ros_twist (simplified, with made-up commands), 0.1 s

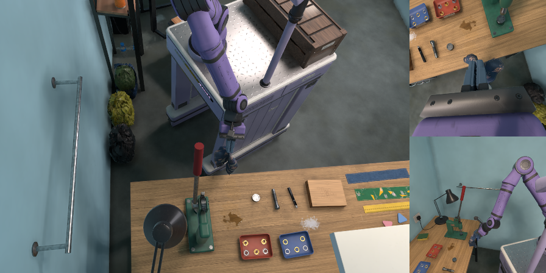R 462 445 1011, 38 57 -73, 83 -56 0, 2. Camera 914 768 2144, -31 -33 -89, -84 53 10

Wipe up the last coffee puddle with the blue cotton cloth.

twist: {linear: {x: -0.048, y: -0.028, z: -0.058}, angular: {x: -0.15, y: 0.13, z: 0.09}}
gripper: {position: 0.005}
